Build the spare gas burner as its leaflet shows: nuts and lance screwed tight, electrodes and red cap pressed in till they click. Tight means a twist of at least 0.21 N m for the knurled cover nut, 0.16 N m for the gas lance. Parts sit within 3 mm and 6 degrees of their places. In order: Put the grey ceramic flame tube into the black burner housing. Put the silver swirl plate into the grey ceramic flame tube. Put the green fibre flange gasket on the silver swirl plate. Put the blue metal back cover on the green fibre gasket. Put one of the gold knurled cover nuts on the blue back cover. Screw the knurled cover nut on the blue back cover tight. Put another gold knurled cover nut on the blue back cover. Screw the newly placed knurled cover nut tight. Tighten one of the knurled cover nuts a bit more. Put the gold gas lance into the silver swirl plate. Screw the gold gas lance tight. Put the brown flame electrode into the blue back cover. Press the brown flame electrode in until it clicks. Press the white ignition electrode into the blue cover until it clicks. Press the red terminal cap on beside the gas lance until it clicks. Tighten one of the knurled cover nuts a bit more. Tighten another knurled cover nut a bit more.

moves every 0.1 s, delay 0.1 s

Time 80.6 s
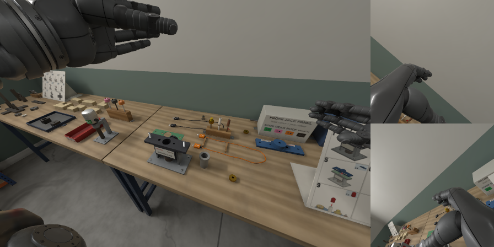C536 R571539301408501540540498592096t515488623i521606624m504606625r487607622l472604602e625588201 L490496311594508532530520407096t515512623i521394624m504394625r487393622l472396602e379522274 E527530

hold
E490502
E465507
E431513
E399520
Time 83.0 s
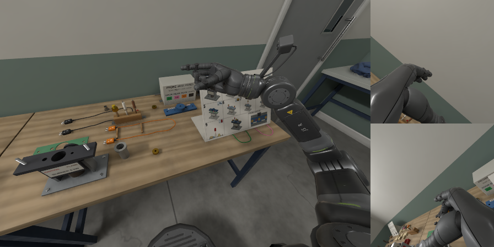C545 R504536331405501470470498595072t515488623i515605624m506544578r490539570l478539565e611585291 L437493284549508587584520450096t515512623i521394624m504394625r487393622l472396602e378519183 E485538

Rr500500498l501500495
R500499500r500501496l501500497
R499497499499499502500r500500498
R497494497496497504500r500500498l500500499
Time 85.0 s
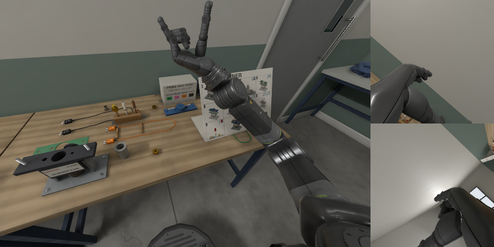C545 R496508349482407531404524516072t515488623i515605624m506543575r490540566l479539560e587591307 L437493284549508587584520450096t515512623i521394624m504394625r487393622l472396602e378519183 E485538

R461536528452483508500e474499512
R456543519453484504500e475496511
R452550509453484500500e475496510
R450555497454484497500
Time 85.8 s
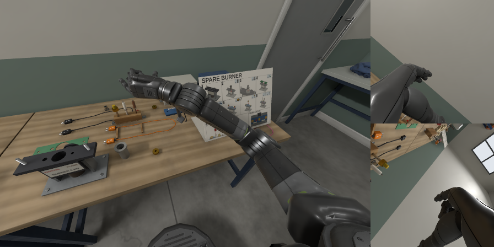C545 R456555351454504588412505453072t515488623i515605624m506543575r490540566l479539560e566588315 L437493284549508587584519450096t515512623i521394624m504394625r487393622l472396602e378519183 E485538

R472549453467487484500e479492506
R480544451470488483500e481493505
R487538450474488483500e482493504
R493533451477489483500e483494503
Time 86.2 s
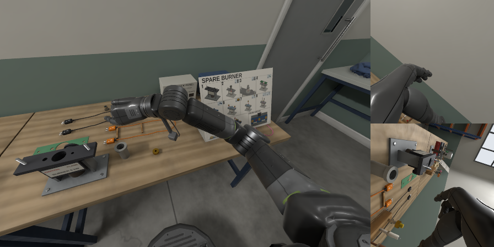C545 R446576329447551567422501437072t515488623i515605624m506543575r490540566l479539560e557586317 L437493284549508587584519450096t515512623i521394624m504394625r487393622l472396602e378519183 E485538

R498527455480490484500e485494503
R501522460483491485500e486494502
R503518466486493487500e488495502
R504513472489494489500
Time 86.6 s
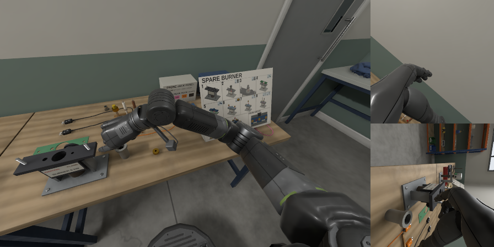C545 R446587311453576545431500428072t515488623i515605624m506543575r490540566l479539560e551583318 L437493284549508587584520450096t515512623i521394624m504394625r487393622l472396602e379519183 E485538

R505509479492495491500
R504505486494496494500
R503503492497498497500
R502501497
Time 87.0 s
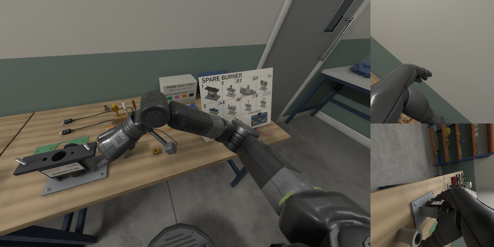C545 R448590304459584535435500424072t515488623i515605624m506543575r490540566l479539560e549582318 L437493284549508587584519450096t515512623i521394624m504394625r487393622l472396602e379519183 E485538

hold
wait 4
R502498500
hold
hold
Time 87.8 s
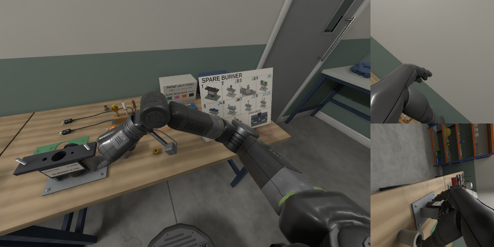C545 R448590304459584535435500424072t515488623i515605624m506543575r490540566l479539560e549583318 L437493284549508587584519450096t515512623i521394624m504394625r487393622l472396602e379519183 E485538

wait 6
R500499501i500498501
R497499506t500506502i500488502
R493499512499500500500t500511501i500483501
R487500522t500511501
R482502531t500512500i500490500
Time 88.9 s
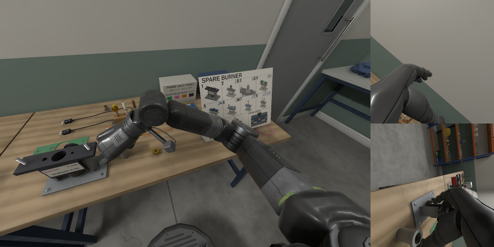C545 R447590306459584535435500424061t515493624i515594626m506543575r490540566l479539560e548582318 L437493284549508587584520450096t515512623i521394624m504394625r487393622l472396602e378519183 E485538

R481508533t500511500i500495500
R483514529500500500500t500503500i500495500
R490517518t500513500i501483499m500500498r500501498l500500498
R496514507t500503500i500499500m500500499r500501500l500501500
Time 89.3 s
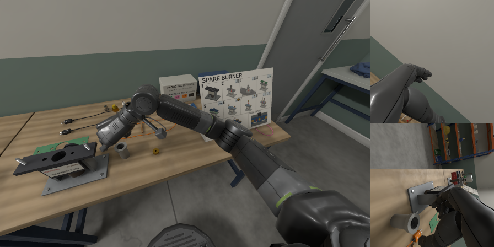C545 R438595320459585534435499424043t515505625i515583625m506543575r490540566l479539560e542582317 L437493284549508587584519450096t515512623i521394624m504394625r487393622l472396602e379519183 E485538

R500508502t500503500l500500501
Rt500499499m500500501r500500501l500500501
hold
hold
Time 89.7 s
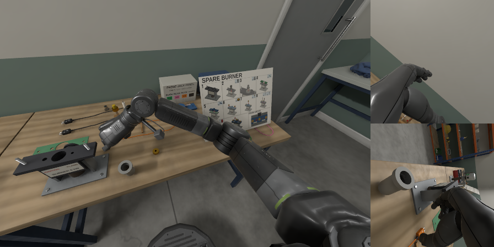C545 R437598321459585534435500424038t515510624i515583625m506543574r490540566l479539560e542583317 L437493284549508587584520450096t515512623i521394624m504394625r487393622l472396602e379519183 E485538

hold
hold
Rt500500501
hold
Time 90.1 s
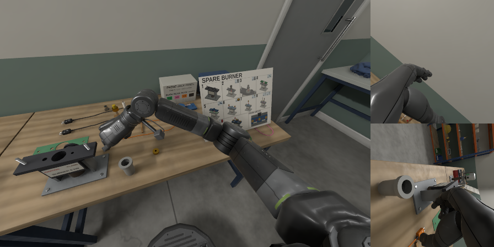C545 R437598321459585534435500424038t515510624i515583625m506543574r490540566l478539560e542583317 L437493284549508587584519450096t515512623i521394624m504394625r487393622l472396602e379519183 E485538

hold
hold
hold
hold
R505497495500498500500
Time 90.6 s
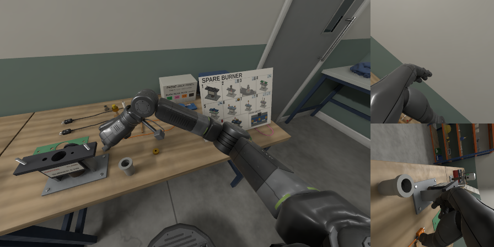C545 R437598321459585534435500424038t515510625i515583625m506543574r490540566l478539560e542583317 L437493284549508587584519450096t515512623i521394624m504394625r487393622l472396602e379519183 E485538

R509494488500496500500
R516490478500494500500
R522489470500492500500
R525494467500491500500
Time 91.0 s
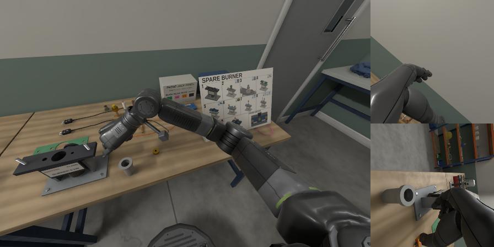C545 R443595313457584531441500419038t515510625i515583625m506543574r490540566l478539560e546584317 L437493284549508587584519450096t515512623i521394624m504394625r487393622l472396602e379519183 E485538

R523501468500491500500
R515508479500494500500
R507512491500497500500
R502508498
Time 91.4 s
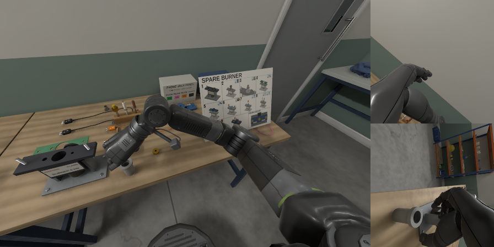C545 R449597304454584528449500414038t515510625i515583625m506543574r490540566l478539560e550586317 L437493284549508587584520450096t515512623i521394624m504394625r487393622l472396602e378519183 E485538

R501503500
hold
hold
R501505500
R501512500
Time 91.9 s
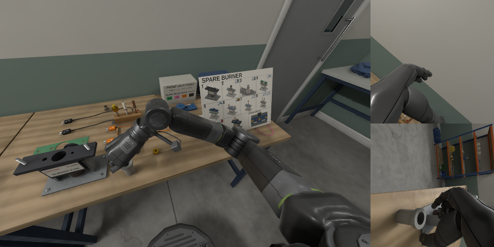C545 R449598303454584527449500414038t515510625i515583625m506543574r490540566l478539560e551588316 L437493284549508587584519450096t515512623i521394624m504394625r487393622l472396602e379519183 E485538

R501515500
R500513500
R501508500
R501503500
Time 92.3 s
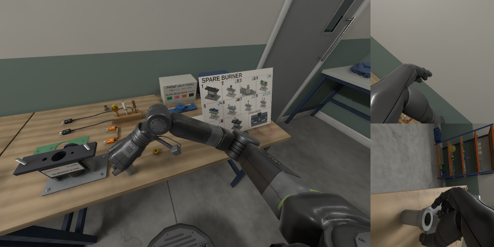C545 R449604303454584527449500414038t515510625i515583625m506543574r490540566l478539560e552591315 L437493284549508587584519450096t515512623i521394624m504394625r487393622l472396602e379519183 E485538

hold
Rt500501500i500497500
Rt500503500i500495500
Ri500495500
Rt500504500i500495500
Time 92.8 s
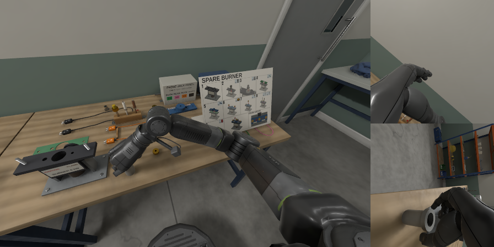C545 R449605303454584527449500414034t515512625i515579625m506543574r490540566l478539560e552591314 L437493284549508587584519450096t515512623i521394624m504394625r487393622l472396602e379519183 E485538

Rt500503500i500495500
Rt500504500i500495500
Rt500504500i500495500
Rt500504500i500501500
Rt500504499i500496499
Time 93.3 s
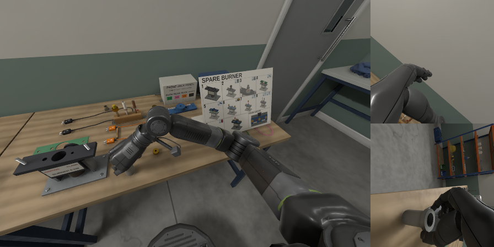C545 R449605303454584527449500414029t515516625i515575626m506543574r490540566l478539560e552591314 L437493284549508587584519450096t515512623i521394624m504394625r487393622l472396602e379519183 E485538

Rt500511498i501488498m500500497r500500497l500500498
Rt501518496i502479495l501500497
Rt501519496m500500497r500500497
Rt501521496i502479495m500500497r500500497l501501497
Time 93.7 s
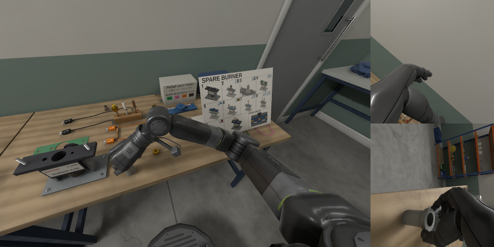C545 R449605303454584527449500414026t515517624i515573625m506544571r490540563l479539557e552591314 L437493284549508587584519450096t515512623i521394624m504394625r487393622l472396602e379519183 E485538

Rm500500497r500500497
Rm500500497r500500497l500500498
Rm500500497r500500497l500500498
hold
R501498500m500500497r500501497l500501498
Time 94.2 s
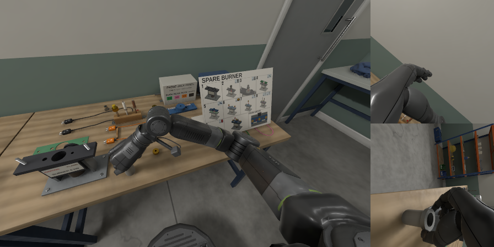C545 R449605303454584527449500414026t515517624i514573625m506544567r490540559l479540554e552591314 L437493284549508587584519450096t515512623i521394624m504394625r487393622l472396602e379519183 E485538

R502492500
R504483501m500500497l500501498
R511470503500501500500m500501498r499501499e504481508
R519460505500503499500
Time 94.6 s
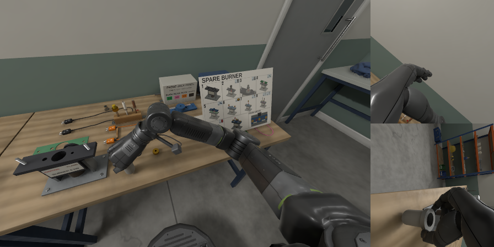C545 R450600304454584528449500414026t515517624i514573625m506544564r490541557l478541552e552590315 L437493284549508587584519450096t515512623i521394624m504394625r487393622l472396602e379519183 E485538

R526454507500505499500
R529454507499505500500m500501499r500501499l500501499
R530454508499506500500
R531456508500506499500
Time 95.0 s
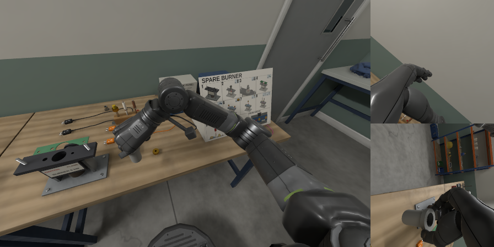C545 R462580307457585530442500418027t515517624i514573625m506545563r490542556l478542551e560577320 L437493284549508587584520450096t515512623i521394624m504394625r487393622l472396602e378519183 E485538

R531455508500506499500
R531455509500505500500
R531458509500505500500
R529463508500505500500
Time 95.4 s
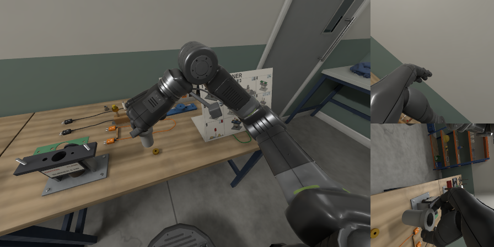C545 R475562311460585534436500423027t515517624i514573625m506545562r490542556l478542551e567567321 L437493284549508587584519450096t515512623i521394624m504394625r487393622l472396602e378519183 E485538

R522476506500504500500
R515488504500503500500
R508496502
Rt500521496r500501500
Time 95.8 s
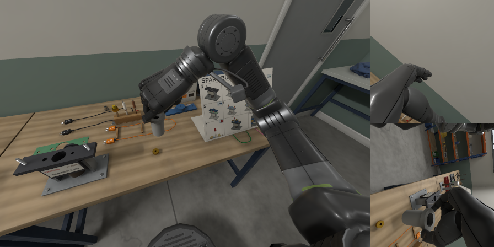C545 R482555313461585536433500426027t515517624i514573625m506545562r490542556l478542551e571563321 L437493284549508587584520450096t515512623i521394624m504394625r487393622l472396602e378519183 E485538

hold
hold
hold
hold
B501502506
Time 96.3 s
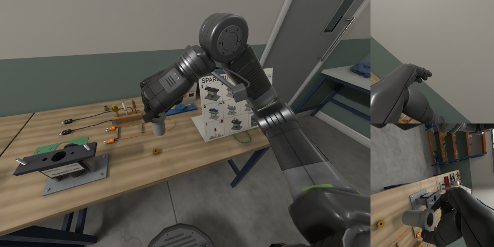C545 R482555313461585536433500426027t514517624i514573625m506545562r490543556l478542551e571563321 L437493284549508587584519450096t515512623i521394624m504394625r487393622l472396602e378519183 E485538

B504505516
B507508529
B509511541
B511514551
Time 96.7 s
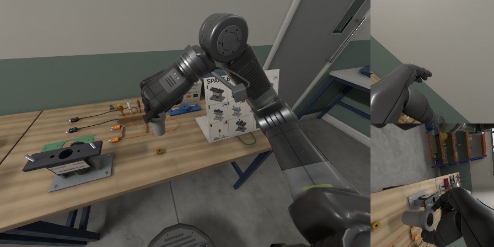C545 R482555313461585536433500426027t514517624i514573625m506545562r490543556l478542551e568563323 L437493284549508587584520450096t515512623i521394624m504394625r487393622l472396602e377519182 E485538

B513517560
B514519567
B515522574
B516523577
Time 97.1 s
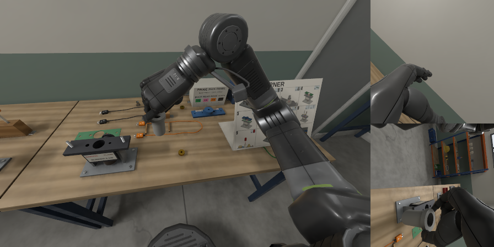C545 R482555313461585536433500426027t514517624i514573625m506545562r490543556l478542551e567563323 L437493284549508587584520450096t515512623i521394624m504394625r487393622l472396602e378519180 E485538

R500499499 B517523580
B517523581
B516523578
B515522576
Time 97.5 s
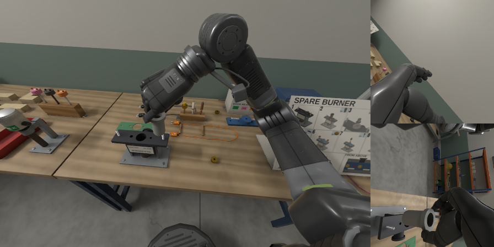C545 R482555313461585536433500426027t514517624i514573625m506545562r490543556l478542551e567563323 L437493284549508587584519450096t515512623i521394624m504394625r487393622l472396602e378519180 E485538

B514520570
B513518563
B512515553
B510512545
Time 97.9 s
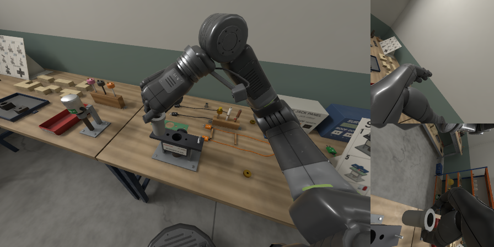C545 R482555313461585536433500426027t514517624i514573625m506545562r490543556l478542551e569563322 L437493284549508587584519450096t515512623i521394624m504394625r487393622l472396602e378519181 E485538

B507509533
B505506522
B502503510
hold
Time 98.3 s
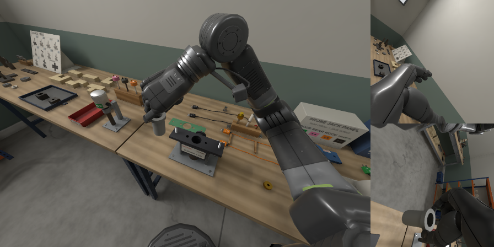C545 R482555313461585536433500426027t514517624i514573625m506545562r490543556l478542551e572563321 L437493284550508587584519450096t515512623i521394624m504394625r487393622l472396602e379519183 E485538

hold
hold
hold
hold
